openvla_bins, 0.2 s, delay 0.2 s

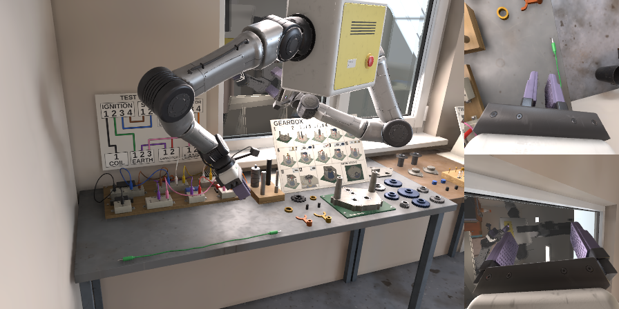R 159 -289 1436, -73 -63 26, 12 -49 -86, 94. L 37 121 1178, 54 80 28, -4 35 -94, 17. Base. Camera 1411, 3 -94 -35

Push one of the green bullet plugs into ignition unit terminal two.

128 128 128 128 128 128 255 137 153 120 133 112 94 46 128 128 128
